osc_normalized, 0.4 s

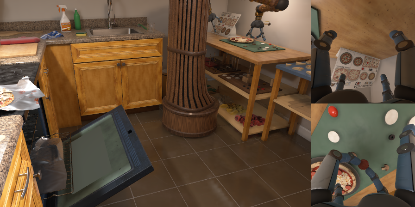R 638 -275 884, 0 -1 -100, -91 42 0, 28, tips 0 -24 163, 137 0 165, 0 23 163, -135 0 167. L 687 302 946, 58 10 -81, -69 60 -41, 195, tips 0 110 179, 110 0 179, 0 -110 179, -110 0 179. Base. Camera -1848 -1466 1353, 61 66 -43, 74 -68 0

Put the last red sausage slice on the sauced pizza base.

[0.112, 0.587, -0.032, 0.002, 0.001, -0.344, 0.75, 0.000, 0.000, 0.000, 0.000, 0.000, 0.000, 0.000, 0.000, 0.000, 0.000, 0.000, 0.000, 0.000, 0.000, 0.000, 0.000, 0.000, 0.000, -1.00, 0.000, 0.000, 0.000, 0.000, 0.000, 0.000, 0.000, 0.000, 0.000, 0.000, 0.000, 0.000, 0.000, 0.000, 0.000]
